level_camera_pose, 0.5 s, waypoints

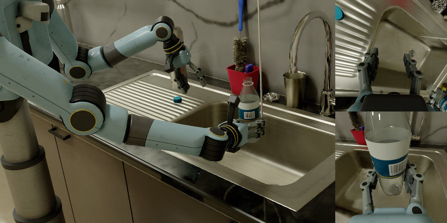R 173 597 1187, 54 21 81, 83 0 -55, 51. L 28 588 1491, 37 93 4, 86 -32 -40, 58. Camera 698, -5 41 91, 99 11 0
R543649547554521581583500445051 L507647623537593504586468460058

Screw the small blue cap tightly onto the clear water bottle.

R543649547554520581583500445048 L494658653505600501594495535054
